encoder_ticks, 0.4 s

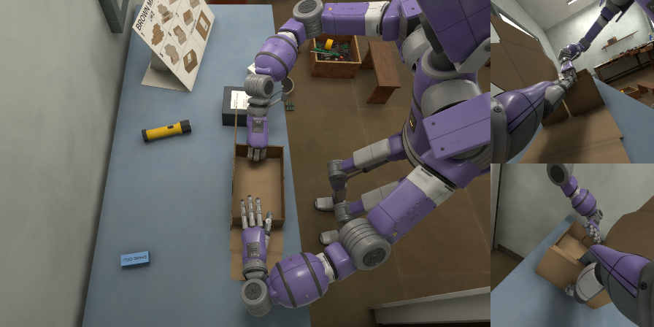R joints 94 33 -87 91 97 -45 -40, 483 19 29, 1 11 -99, 6 99 11, 4, tips 15 37 122, 22 55 124, 4 56 123, -12 57 120. L joints 66 33 -10 38 97 -105 -95, 493 271 5, -12 -53 -84, -15 84 -52, 29, tips 55 -104 74, 27 -143 97, 4 -153 102, -18 -144 98. Torso joints 425. Base. Camera 576 529 948, -4 -46 -89, -100 3 4
3115,2420,1063,3088,3151,1539,1597,4,15,37,122,22,55,124,4,56,123,-12,57,120,2803,2418,1930,2482,3154,854,963,29,55,-104,74,27,-143,97,4,-153,102,-18,-144,98,425,0,0,2048

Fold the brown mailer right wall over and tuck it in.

2953,2467,1211,3058,3347,1583,1308,0,16,42,122,21,51,122,4,52,122,-11,57,120,2806,2416,1924,2472,3147,856,965,30,53,-104,75,27,-143,97,4,-153,102,-18,-142,101,425,0,0,2048
